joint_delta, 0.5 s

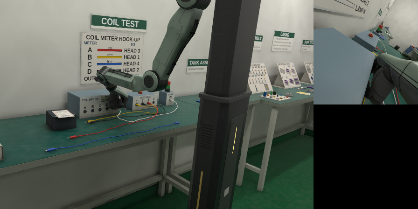R joints 0 18 75 -37 -93 100, 604 -129 33, 12 -2 -99, -17 -99 0, 0, tips 21 43 128, 25 66 131, 8 54 76, -14 51 68. Torso joints 781. Base. Camera -566 1073 510, 57 -78 -25, -79 -60 8

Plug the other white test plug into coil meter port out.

R501515476500509503500t504516492i504484490m500500500r500500500 B500500500
